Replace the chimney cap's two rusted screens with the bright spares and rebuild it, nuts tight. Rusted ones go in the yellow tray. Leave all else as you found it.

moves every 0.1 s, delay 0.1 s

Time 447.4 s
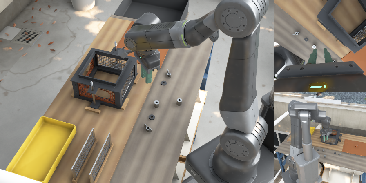C547 R507727483500600500451500587024e561617428

R474492515500473501500
R473495516500473500500
R472497516501474500500
R474503514501476500500
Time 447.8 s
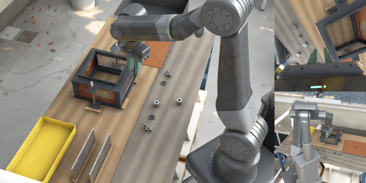C547 R495724490500600500421500561024e553620433

R478509512500479501500
R488515507500486501500
R496517503500493500500
R500514500
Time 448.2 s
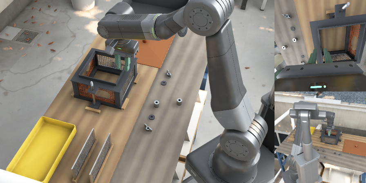C547 R486727495500600500406500534024e544624438

R501510499500500500476
hold
hold
hold
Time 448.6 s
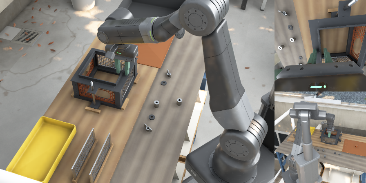C547 R486732495500600500405500532024e542625440

hold
hold
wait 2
R500491499
R500482499
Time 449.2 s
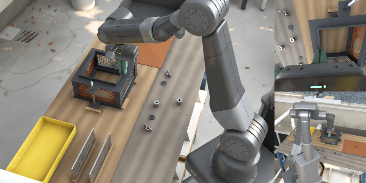C547 R486732495500600500405500533004e542625440

R501475500
R501472500
R501472499
R501473497
